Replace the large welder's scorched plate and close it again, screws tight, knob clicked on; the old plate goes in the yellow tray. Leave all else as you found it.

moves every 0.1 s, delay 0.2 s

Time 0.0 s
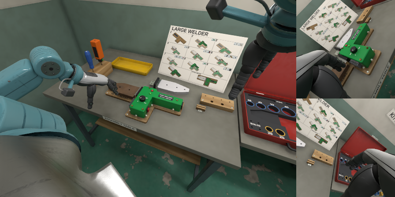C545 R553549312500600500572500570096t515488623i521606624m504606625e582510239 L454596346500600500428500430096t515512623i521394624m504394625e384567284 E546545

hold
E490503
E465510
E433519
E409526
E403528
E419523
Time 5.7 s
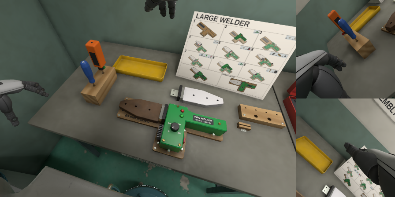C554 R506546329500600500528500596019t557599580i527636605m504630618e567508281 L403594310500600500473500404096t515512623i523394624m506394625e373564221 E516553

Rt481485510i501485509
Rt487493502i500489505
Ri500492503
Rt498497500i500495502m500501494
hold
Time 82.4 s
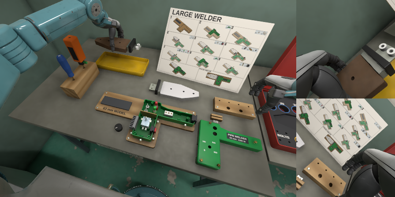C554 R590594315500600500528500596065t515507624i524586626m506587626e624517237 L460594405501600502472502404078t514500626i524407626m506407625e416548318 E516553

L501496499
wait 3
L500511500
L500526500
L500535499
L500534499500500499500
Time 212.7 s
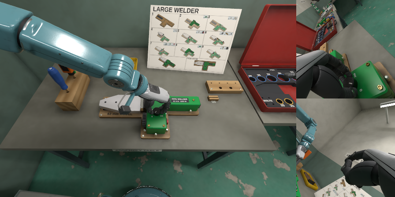C554 R600576313432558544451419531000t533578595i529610621m506540565e633551220 L506610316500600500401500483021t517471624i524435625m505436625e421525308 E506553

hold
L500500500500506500500
L500500500500512500500
L500500500500514500500
L500500500500513500500
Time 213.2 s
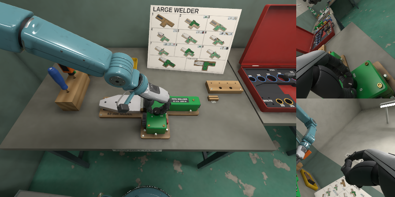C554 R600576313432558544451419531000t533578595i529610621m506540565e633551220 L506610316500600500400500492021t515471624i524435625m505435626e421525308 E506553

L500500500500508500500
hold
L500500499500501500500
hold
hold
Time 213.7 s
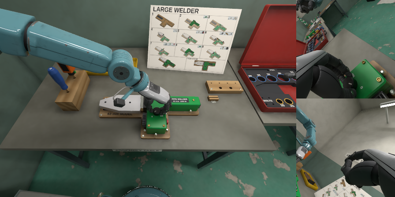C554 R600576313432558544451419531000t533578595i529610621m506540565e633551220 L507610316500600500400500503021t514471624i524435625m505435626e419529308 E506553

hold
Lt499487496i499506498m501507497
Lt501500500i500499500m500501500
Lt501501500m500499500
Lt501501500i500498500m499499500
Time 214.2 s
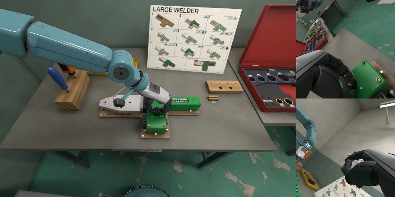C554 R600576313432558544451419531000t533578595i529610621m506540565e633551220 L507610316500600500400500503023t513472624i525435625m506434626e419529308 E506553

L499500501t500501500i500498500m500498500
Lt500502500i500497500m500497500
L500500500t501508500i500492500m500492500
Lt501513500i499487500m501488500
Lt501513500i499487500m501487499
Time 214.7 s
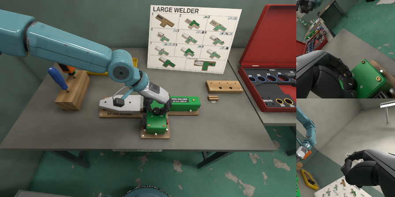C554 R600576313432558544451419531000t533578595i529610621m506540565e633551220 L506610316500600500400500504031t514476625i525430625m505430626e419530308 E506553

Lt501509500
hold
Lm500499500
hold
hold
hold
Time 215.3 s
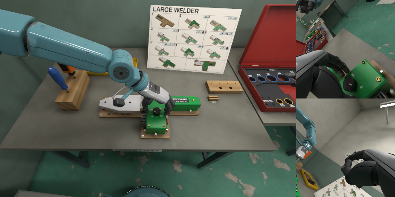C554 R600576313432558544451419531000t533578595i529610621m506540565e633551220 L506610316500600500400500504058t515490625i524417625m506417625e419530308 E506553

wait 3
L500499500
hold
L500491500
L500478500
L492467501500494500500e489476492
L477462504500484500500e477462483
L461465507500477500500e465461474
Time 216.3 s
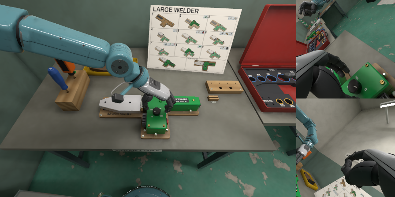C554 R600576313432558544451419531000t533578595i529610621m506540565e633551220 L505601316500600500400500500058t515490625i524417625m506417625e416524306 E506553

L447473509500474500500e451480469
L446480510499476500500e445499468
L453484509499482500500e453509471
L469489506500489500500
L486495502500495501500
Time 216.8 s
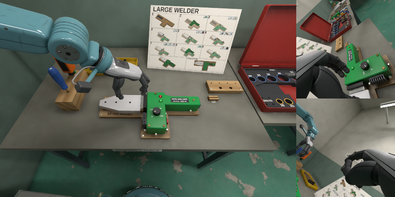C554 R600576313432558544451419531000t533578595i529610621m506540565e633551220 L480587321501600500408501460058t515490625i524417625m506417625e393516291 E506553

L497499501
hold
hold
hold
hold
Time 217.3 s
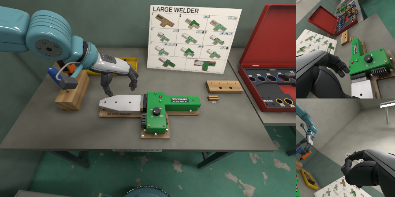C554 R600576313432558544451419531000t533578595i529610621m506540565e633551220 L477586322500600500410500456058t515490625i524417625m506417625e390517289 E506553

hold
hold
hold
hold
hold
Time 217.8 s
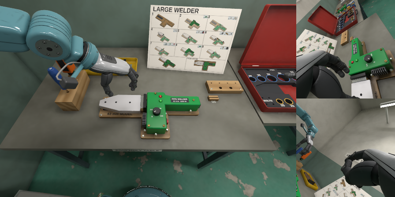C554 R600576313432558544451419531000t533578595i529610621m506540565e633551220 L477586322500600500410500456058t515490625i524417625m506417625e390517289 E506553

hold
hold
hold
hold
hold
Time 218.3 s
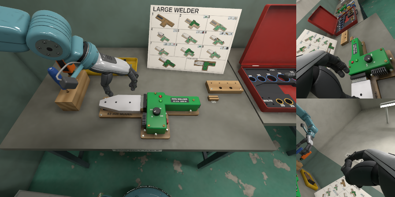C554 R600576313432558544451419531000t533578595i529610621m506540565e633551220 L477586322500600500410500456058t515490625i524417625m506417625e390517289 E506553

done
